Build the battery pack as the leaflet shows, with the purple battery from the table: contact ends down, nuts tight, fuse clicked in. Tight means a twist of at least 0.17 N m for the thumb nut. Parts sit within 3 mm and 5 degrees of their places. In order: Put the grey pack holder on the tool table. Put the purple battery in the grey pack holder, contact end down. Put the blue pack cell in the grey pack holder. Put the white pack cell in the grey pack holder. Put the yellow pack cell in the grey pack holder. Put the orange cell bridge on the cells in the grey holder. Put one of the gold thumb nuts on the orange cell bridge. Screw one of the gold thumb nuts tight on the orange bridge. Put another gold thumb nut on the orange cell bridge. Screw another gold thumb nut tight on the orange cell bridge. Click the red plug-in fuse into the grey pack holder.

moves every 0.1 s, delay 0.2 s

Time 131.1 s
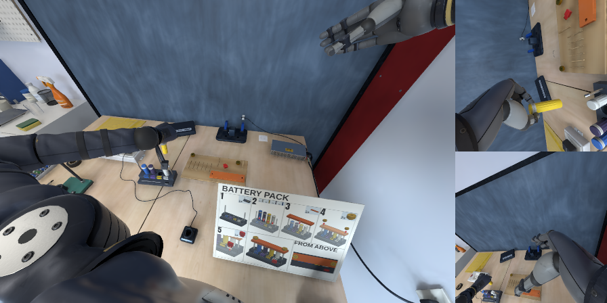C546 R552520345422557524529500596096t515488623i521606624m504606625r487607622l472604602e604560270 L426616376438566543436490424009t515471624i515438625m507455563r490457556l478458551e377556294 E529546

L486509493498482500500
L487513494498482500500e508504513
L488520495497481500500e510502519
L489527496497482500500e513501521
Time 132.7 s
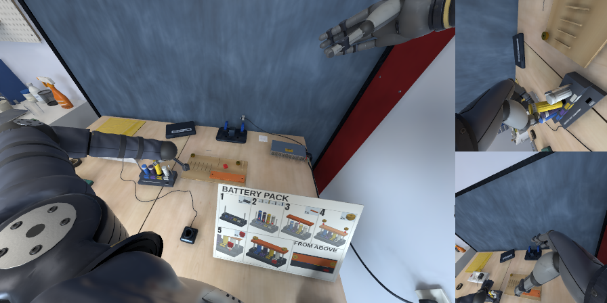C546 R552520345422557524529500596096t515488623i521606624m504606625r487607622l472604602e603561270 L414642370427569496489483402010t516471624i516437625m506456565r490458558l479459552e389559313 E529546

L502505500
L501504501
L500503502501500499500
L500503502
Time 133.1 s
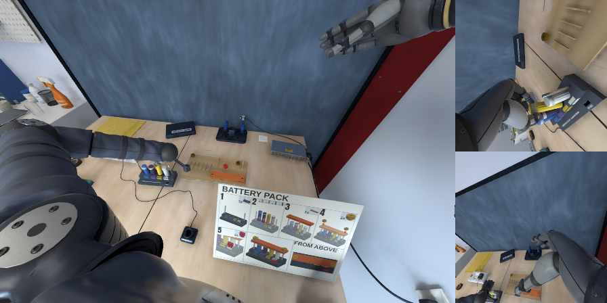C546 R552520345422557524529500596096t515488623i521606624m504606625r487607622l472604602e603561270 L415644370428569496490485402009t515471624i516437625m507456566r490458559l479460553e390560314 E529546

L499502499503500500500
L499502496505500500500
L499503494507500500500
L500503494507500499500
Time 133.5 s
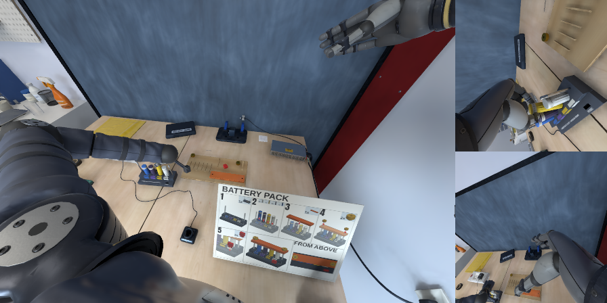C546 R552520345422557524529500596096t515488623i521606624m504606625r487607622l472604602e603561270 L415646370429570500490490401009t515471624i516437625m507456566r490458559l479460553e390560313 E529546

L500504495505500499500
L499504496505500500500
L500504495505500500500
L500504495504500499500
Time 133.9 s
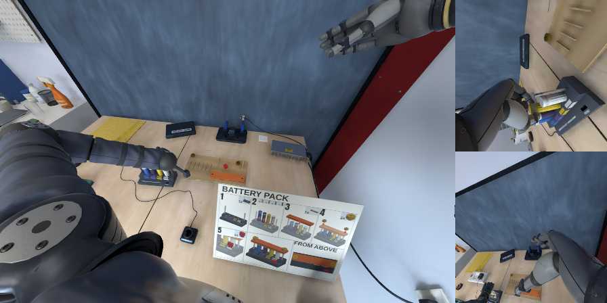C546 R552520345422557524529500596096t515488623i521606624m504606625r487607622l472604602e603561270 L415647368429570506490498401009t515471624i516437625m507456566r490458559l479460553e390561313 E529546

L500505497
L500505499501500500500
L500505500
L500506500
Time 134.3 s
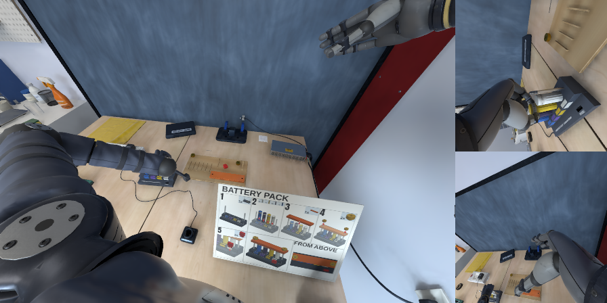C546 R552520345422557524529500596096t515488623i521606624m504606625r487607622l472604602e603561270 L415649367430571509490502401009t515471624i516437625m507456566r490458559l479460553e390562313 E529546

L500506500
L500504500
hold
Lt501495499i500505499
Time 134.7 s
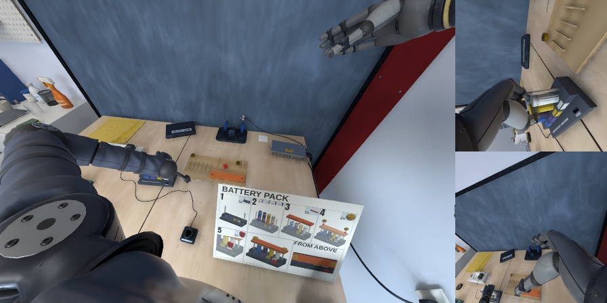C546 R552520345422557524529500596096t515488623i521606624m504606625r487607622l472604602e603561270 L415652367430571509490502401009t515471624i516437625m507456566r490458559l479460553e391563314 E529546

Lt502494499i501507498
L500500500t502495499i501505499
Lt502493498i501506498m500499499
Lr500500499l500499499
hold
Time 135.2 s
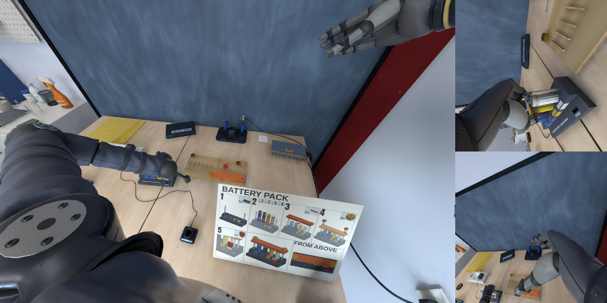C546 R552520345422557524529500596096t515488623i521606624m504606625r487607622l472604602e603561270 L415651367430571509490502401009t515471624i516437625m507456566r490458559l479460553e391563314 E529546

Lt501494499m500500499
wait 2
Lt500497499i500503499
Lt500500499i500499500m500500501
Lt500502500i500498500
Lt500503500i500497500
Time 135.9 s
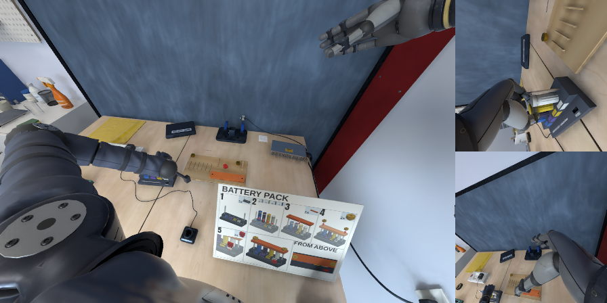C546 R552520345422557524529500596096t515488623i521606624m504606625r487607622l472604602e603561270 L415652367430571509490502401011t515472624i515435625m507456566r490458558l478459553e391563314 E529546

Lt500504500i500496500
Lt500505500i500494500m500500502r500500502l500500502
Lm500501505r500500503l501502503
Lt500503500m499500506r500500504l501502503
Li500498500m499500505r500500503l500501502
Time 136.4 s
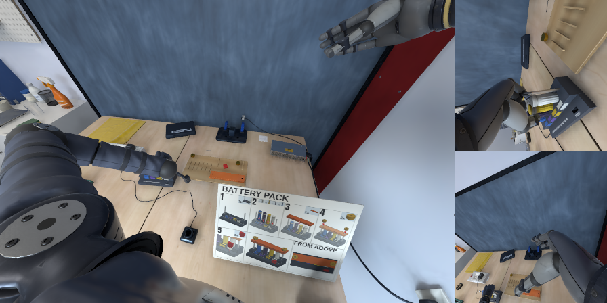C546 R552520345422557524529500596096t515488623i521606624m504606625r487607622l472604602e603561270 L415652367430571509490502401018t515476624i515430625m507456567r490458559l478459554e391563314 E529546

Lm500500503l500500502
L503494499m500500502r500500502l500500502
L508484499
L510476499m500500501r500500502l500500502
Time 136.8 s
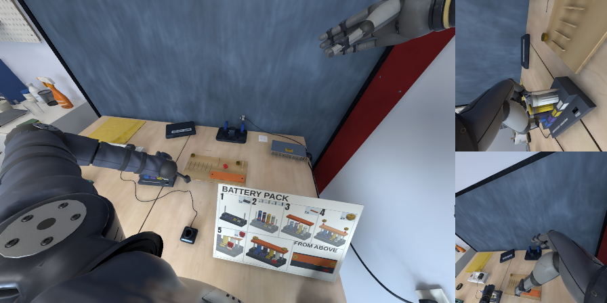C546 R552520345422557524529500596096t515488623i521606624m504606625r487607622l472604602e603561270 L415651367430571509490502401021t515478624i515427625m506456573r490458563l479461557e391563314 E529546

L508474499r500501501
L505481498
L502491499r500501501
hold
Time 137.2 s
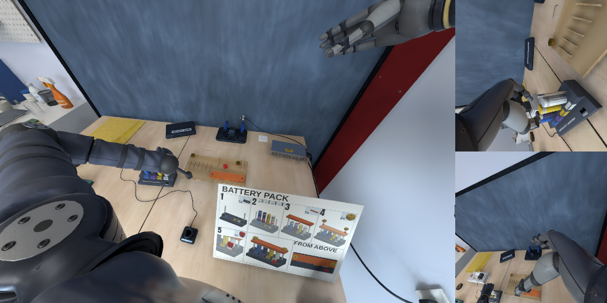C546 R552520345422557524529500596096t515488623i521606624m504606625r487607622l472604602e603561270 L418642367430571509490502401022t515479624i515427625m506456574r490459565l478461559e388560312 E529546

hold
hold
Lt500501501i500498501m500500501
Lt500509502i501492502m499499513
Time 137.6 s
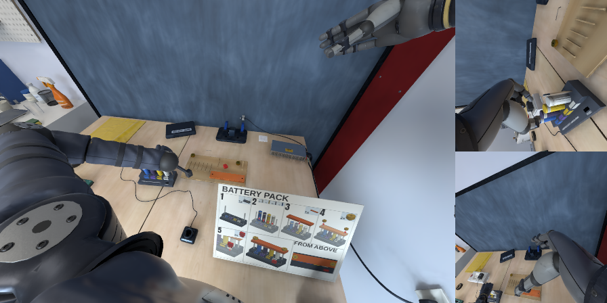C546 R552520345422557524529500596096t515488623i521606624m504606625r487607622l472604602e603561270 L418641367430571509490502401022t515479624i515427625m506456574r490459566l478461559e388560311 E529546

Lt500521502i504478502m498484537
Lt500527499i505473499m499455547
Lt500524497i506479497m501442534
Li505489497m502461513
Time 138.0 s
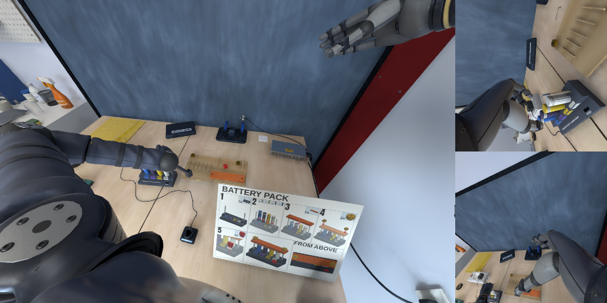C546 R552520345422557524529500596096t515488623i521606624m504606625r487607622l472604602e603561270 L418641367430571509490502401061t515498626i519405627m504440613r490459566l478461559e388560312 E529546

Lm501478501
hold
hold
hold
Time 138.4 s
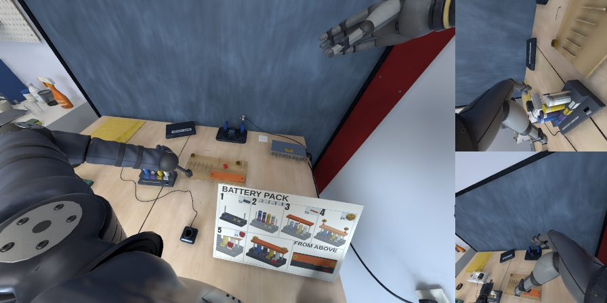C546 R552520345422557524529500596096t515488623i521606624m504606625r487607622l472604602e603561270 L418641367430571509490502401096t515512623i524396625m506395626r490459566l478461559e388560312 E529546

L500500500
hold
L504500500500500499500t500490502i500505501m500504500
L517501500499501495500t500483502i500512501m500511500
L532503500499501491500i500510500m500511500
L544504500499501488500t500490500i500506499m500511500
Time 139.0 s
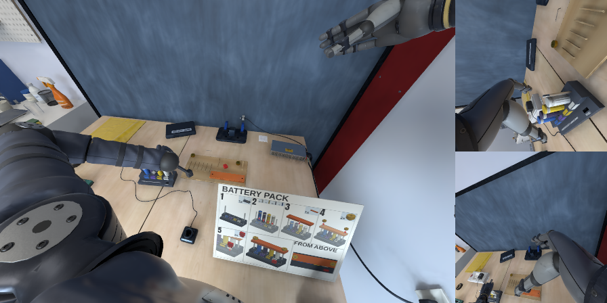C546 R552520345422557524529500596096t515488623i521606624m504606625r487607622l472604602e604561270 L423641367433574509489502401081t515500625i523406627m506402626r490459566l478461559e389561313 E529546

L550505500498501486500t500491500i500507499m500511500
L552505500497502485500t500497500i500510500m500512500e519503518
L551505499497502485500t500497500m500505500e521503518
L551504500498501485500t500498500m500504500e520503517
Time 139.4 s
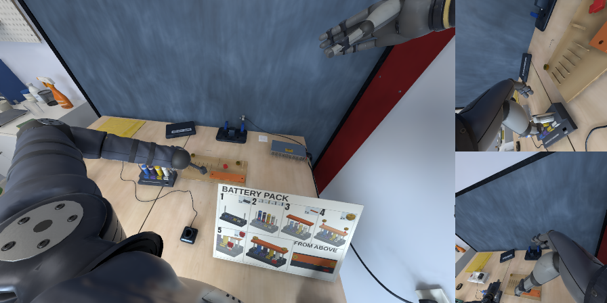C546 R552520345422557524529500596096t515488623i521606624m504606625r487607622l472604602e603561270 L442644367448585508488501401061t515491625i523414626m506414626r490459566l478461559e396563320 E529546

L551505500498501485500e521505516
L552505500497502484500e521507514
L552506499497502484500t500501500e521507513
L551506500497501485500t501495499i500503499m500503499r500500499e522507513
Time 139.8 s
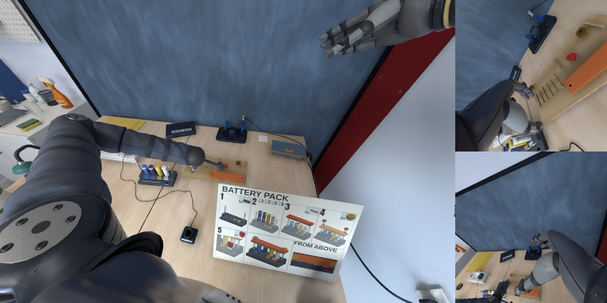C546 R552520345422557524529500596096t515488623i521606624m504606625r487607622l472604602e603561270 L466646367468595505486501401056t515489625i523418626m506418626r490459566l478461559e406564327 E529546

L551506500498501485500t500498500i500501500m500501500r500500501e522508512
L550506500498501485500t500496500i500502500m500502500r500501500e522511510
L545509500498501487500t500501500i500499500m500499500r500500501e520512508
L532515500498501490500e518511506
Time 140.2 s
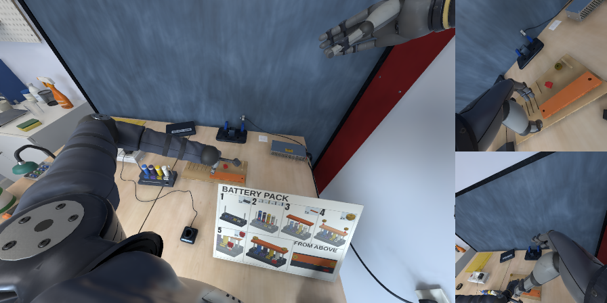C546 R552520345422557524529500596096t515488623i521606624m504606625r487607622l472604602e603561270 L489649367490599502485500401052t515487625i523420626m506420625r490460566l478461559e416568332 E529546

L518518499499501494500
L507511499
L501503500500500499500
hold
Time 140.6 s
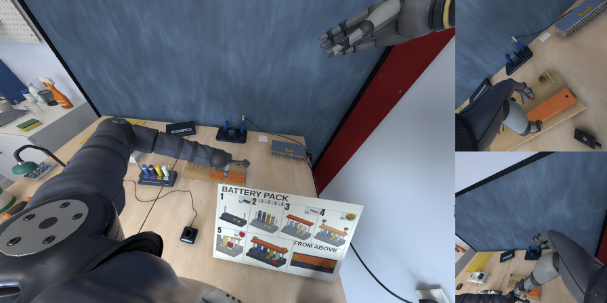C546 R552520345422557524529500596096t515488623i521606624m504606625r487607622l472604602e603561270 L499656366500600500483500401053t515487624i523419625m506419625r490460566l478461559e421573334 E529546

hold
L500509500
L501518500
L501522500
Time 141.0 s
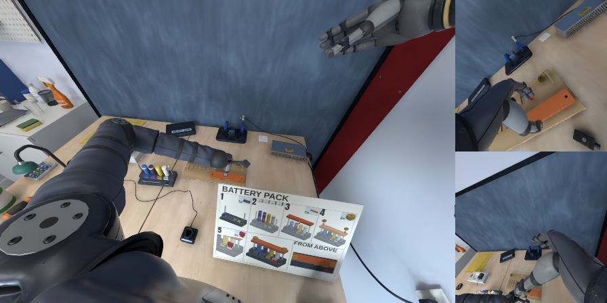C546 R552520345422557524529500596096t515488623i521606624m504606625r487607622l472604602e603561270 L499657367500600500484500401053t515488624i523419625m506419625r490459566l478461559e422573334 E529546

L500521500
L500518500
L500514500
L500508500
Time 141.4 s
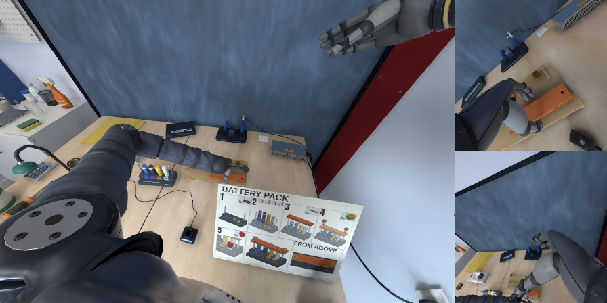C546 R552520345422557524529500596096t515488623i521606624m504606625r487607622l472604602e603561270 L499666367500600500483500401053t515488624i523419625m506419625r490459566l478461559e424578334 E529546

hold
Lm501499500
Li501499500
Lt500495500i501504500m500504500
Li500505500
Lm500505500
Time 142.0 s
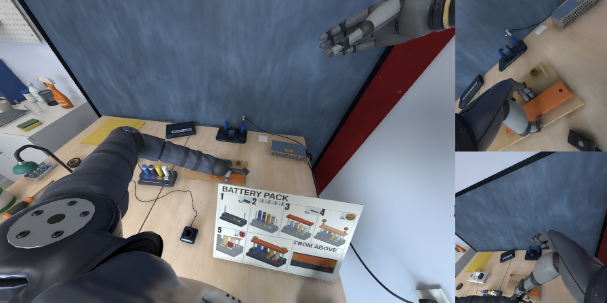C546 R552520345422557524529500596096t515488623i521606624m504606625r487607622l472604602e603561270 L499668367500600500484500401054t515488624i524419625m507419625r490459566l478461559e425579334 E529546

Lt500495500i500505500m500504500
Li500505500m500504500
Lt500495500i500505500m500504500
Li500505500m500504500
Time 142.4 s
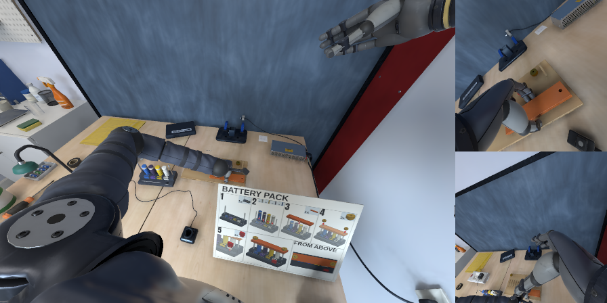C546 R552520345422557524529500596096t515488623i521606624m504606625r487607622l472604602e603561270 L499667367500600500484500401045t515485625i524425625m506425625r490459566l478461559e425579334 E529546

Lt500495500i500505500m500504500
Lt500494500i500505500m500504500
Lt500494500i500506500m500504500
Lt501493499i499503499m500502499
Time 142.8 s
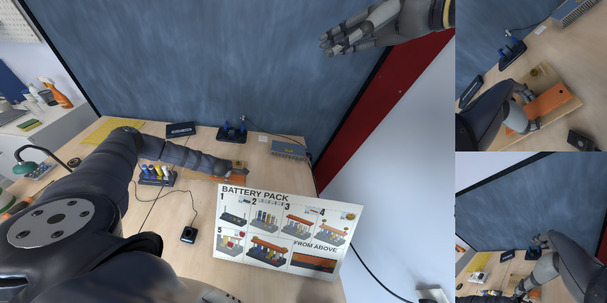C546 R552520345422557524529500596096t515488623i521606624m504606625r487607622l472604602e603561270 L499667367500600500484500401038t515483625i524430626m506430625r490459566l478461559e425579334 E529546

Lt502481496i499508498m500507498r500500497l501500499
Lt503469491i498514496m499512495l501500497
Lt503465489i498516495m499514494r500500497
L499499500t503466489i498518495m499516494r500500497l501500497
L497488500e495491501
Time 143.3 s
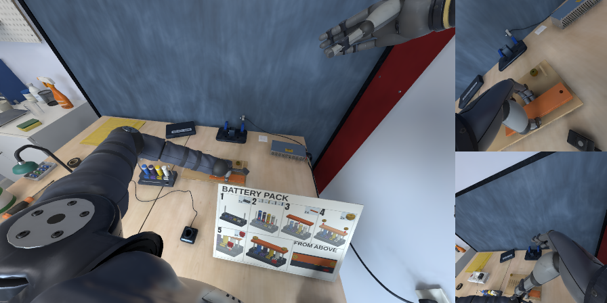C546 R552520345422557524529500596096t515488623i521606624m504606625r487607622l472604602e603561270 L499667367500600500484500401034t515480624i524431625m506431625r490460564l479461557e425579334 E529546

L494473500r500500497l500500498e489482501
L483463500r499500497l500500498
L471461500500499500500
L460466500r500499497l500499498
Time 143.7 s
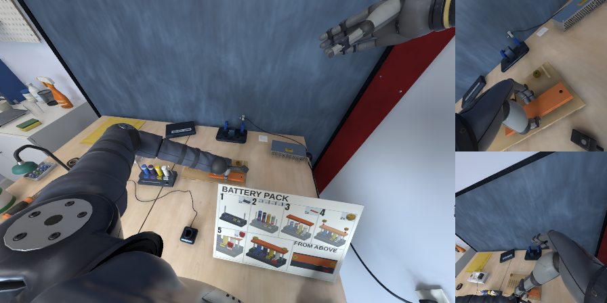C546 R552521345422557524529500596096t515488623i521606624m504606625r487607622l472604602e603561270 L495658367500600500484500401034t515480624i524431626m506431625r490460560l479461554e419573333 E529546

L454472501500499500500
L451477501500498500500
L450479501r499499499l500499499
L448481500
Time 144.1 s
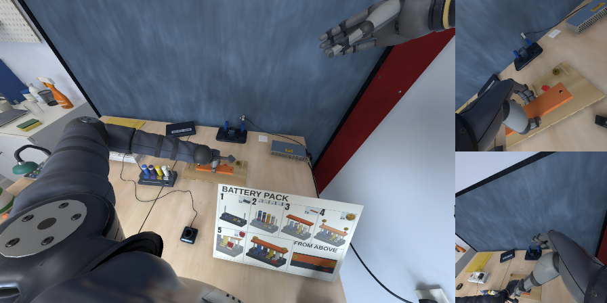C546 R552520345422557524529500596096t515488623i521606624m504606625r487607622l472604602e603561270 L479646367500600501485501401034t515480624i524431626m506431625r490459557l479460552e401565323 E529546

L448483500500499500500
L447484501r500499499l500499499
L447485501500499500500
L447486501
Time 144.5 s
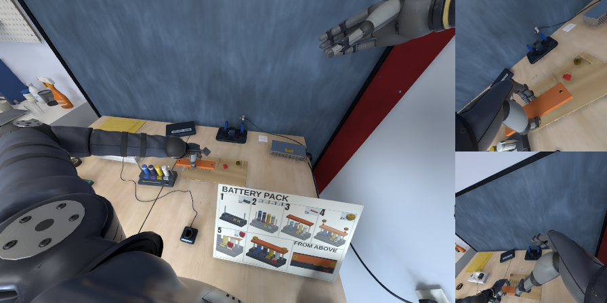C546 R552520345422557524529500596096t515488623i521606624m504606625r487607622l472604602e603561270 L457639367500600501487501401034t515480624i524431626m506431625r490458557l478459551e385558307 E529546

L447487501499498500500e479491461
L446489500e482494462
L446493500500499500500e486494463
L448501501500499500500
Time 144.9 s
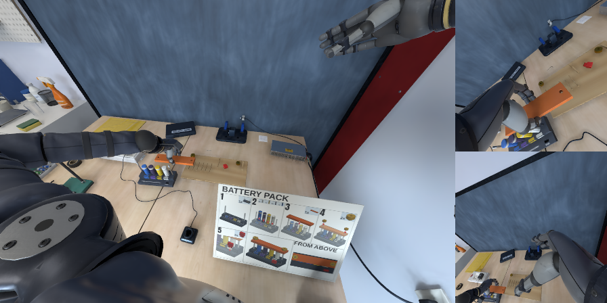C546 R552520345422557524529500596096t515488623i521606624m504606625r487607622l472604602e603561270 L434632367500600500489500401034t515480624i524431626m506431625r490458556l478458551e375554289 E529546

L452511501500498501500
L467519501
L482522500
L493515500
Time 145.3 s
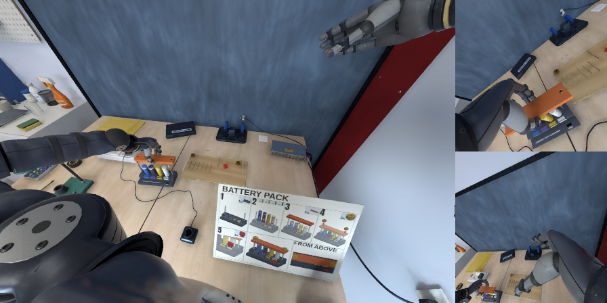C546 R552520345422557524529500596096t515488623i521606624m504606625r487607622l472604602e604561270 L412635368500600500491500400034t515480624i524431626m506431625r490458556l478458551e373552281 E529546

hold
hold
hold
hold
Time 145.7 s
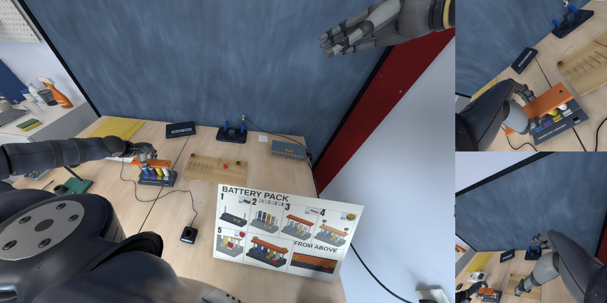C546 R552520345422557524529500596096t515488623i521606624m504606625r487607622l472604602e603561270 L409640367500600500491500400034t515480624i524431626m506431625r490458556l478458551e373552282 E529546

hold
L501500501500500499500
L503501501500500498500
L502503501
L501504500
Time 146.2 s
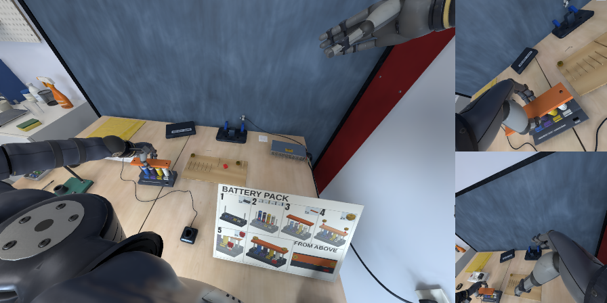C546 R552520345422557524529500596096t515488623i521606624m504606625r487607622l472604602e603561270 L410640368501600500491500400034t515480624i524431626m506431625r490458556l478458551e373552283 E529546

L500505500
L500506500
L500506499
L501505499
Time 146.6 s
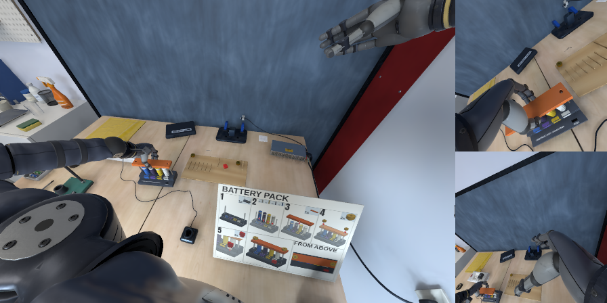C546 R552520345422557524529500596096t515488623i521606624m504606625r487607622l472604602e603561270 L410642368501600500491500400034t515480624i524431626m506431625r490458556l478458551e374552284 E529546

L501505500
L500505500
L500505500
L500505500
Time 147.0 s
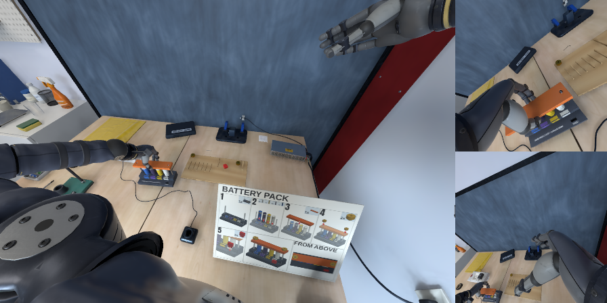C546 R552520345422557524529500596096t515488623i521606624m504606625r487607622l472604602e603561270 L410645368502600500491500400034t515480624i524431626m506431625r490458556l478458551e374553285 E529546

L500505500
L500504500
hold
hold
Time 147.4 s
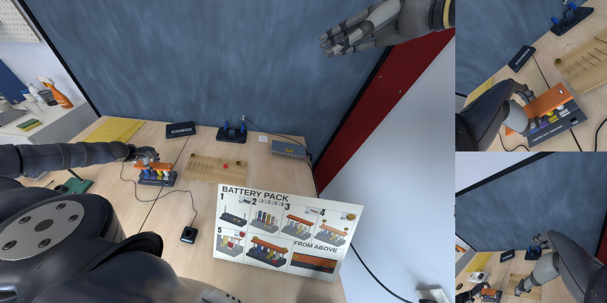C546 R552520345422557524529500596096t515488623i521606624m504606625r487607622l472604602e603561270 L410647368501600500491500400034t515480624i524431626m506431625r490458556l478458551e374553286 E529546

L500501499t501475494i498514496m500512496
Lt500491499i499505499m500504499
Lt500501500i500499500m500499500
Lt500502500i500498500m500498500
Lt500502500i500497500m500497500
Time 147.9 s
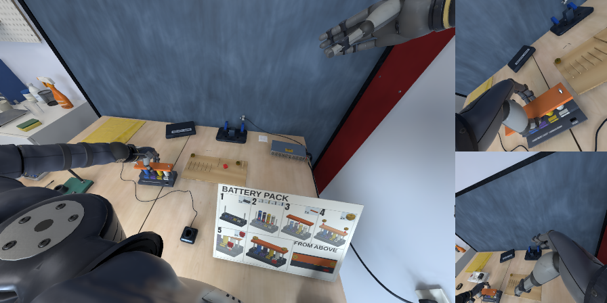C546 R552520345422557524529500596096t515488623i521606624m504606625r487607622l472604602e603561270 L410647368501600500491500400036t514482625i524430626m506430625r490458556l478458551e374553286 E529546

Lt500503500i500496500m500496500
Lt501508500i500489500m500490500r500500503l500502503
Lt501505500i500491500r500501504
Lr500502507l501502506
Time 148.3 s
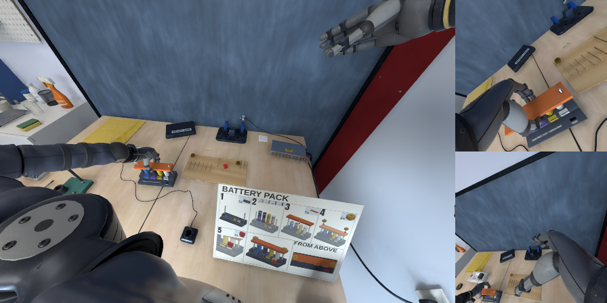C546 R552520345422557524529500596096t515488623i521606624m504606625r487607622l472604602e603561270 L410648368501600500491500400047t514486625i524424626m506424625r490458557l478458551e374553286 E529546

Lr500500504l501500504
L500498500t500499500r500500504l501500502
L500490500r500500502l500500502
L500481500r500500502
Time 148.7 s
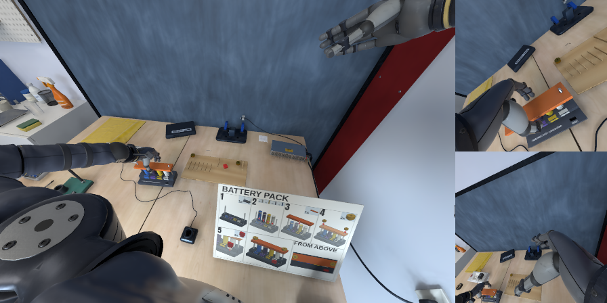C546 R552520345422557524529500596096t515488623i521606624m504606625r487607622l472604602e603561270 L410647368501600500491500400055t515488625i524418626m506418625r490459563l479460557e374553286 E529546

L500477499r500500502l500500502
L500478499r500501501e496499487
L500486500r500501501e498501493
Ll501501501
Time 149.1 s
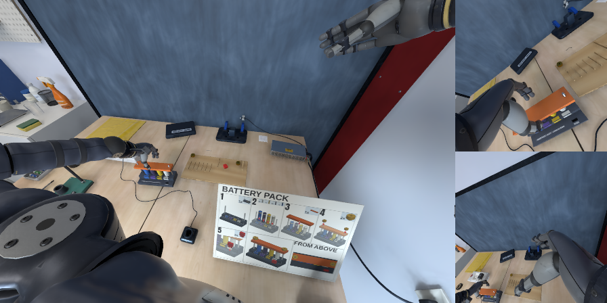C546 R552520345422557524529500596096t515488623i521606624m504606625r487607622l472604602e603561270 L410638368501600500491500400054t515488625i524418626m506418625r490459565l478460559e373552282 E529546

hold
hold
hold
Lt500503500i499497500m500505498
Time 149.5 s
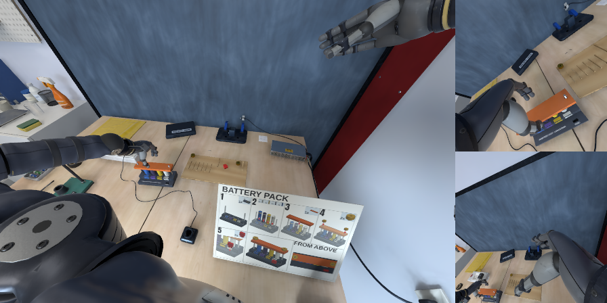C546 R552521345422557524529500596096t515488623i521606624m504606625r487607622l472604602e603561270 L410638368501600500491500400054t515488625i524418626m506418625r490460566l479461560e373552281 E529546

Lt500510501i497489501m499518489
Lt500518500i495481500m499531472
Lt500520498i494482498m500531461
Lt500514498i494489497m500518464
Li498495498m500505481
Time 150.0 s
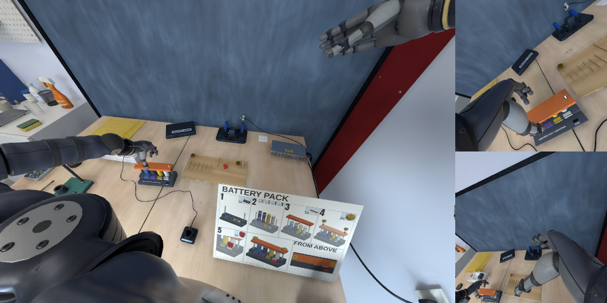C546 R552521345422557524529500596096t515488623i521606624m504606625r487607622l472604602e603561270 L410638368501600500491500400065t515505625i519399626m505450597r490460566l479461560e373552281 E529546

Li498497499m501502493
Lt500501500m501500496
hold
hold
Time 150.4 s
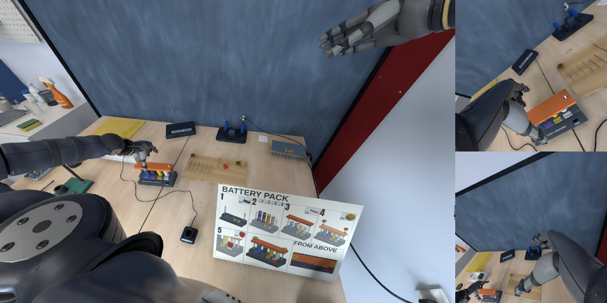C546 R552521345422557524529500596096t515488623i521606624m504606625r487607622l472604602e603561270 L410638368501600500491500400071t515512623i516395624m506457577r490460566l479461560e373552281 E529546

L507491506500501500500t500495501i500504501
L515483514500502500500t500487502i500511502
L525484523500503500500t500486501i500514501
L532491529500504500500t500489500i500513500
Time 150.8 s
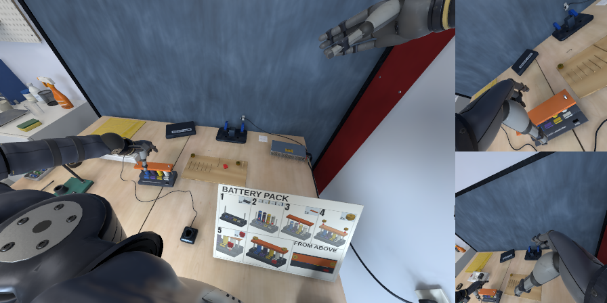C546 R552521345422557524529500596096t515488623i521606624m504606625r487607622l472604602e604561270 L412635370502600500490500401068t515510623i515398625m506456574r490460566l479461560e373552283 E529546

L536500533500504500500i500511500
L536507534500503501500i500512500
L536510533501503501500t500497498i500512500
L535512532501504500500t500489500i500506500
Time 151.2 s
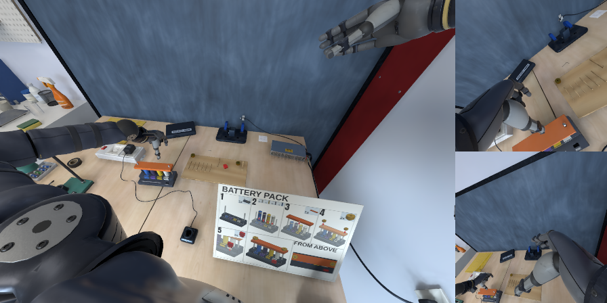C546 R552521345422557524529500596096t515488623i521606624m504606625r487607622l472604602e603561270 L427633384501600500484500401044t515496625i515417626m506456574r490460566l479461560e380556299 E529546

L534516531501504500500t500487500i500505500
L532520529500503500500t500488500
L528527525500503500500t500496500i500509499r500500499l500500499
L521532520501503501500i500501500r500500501l500499500
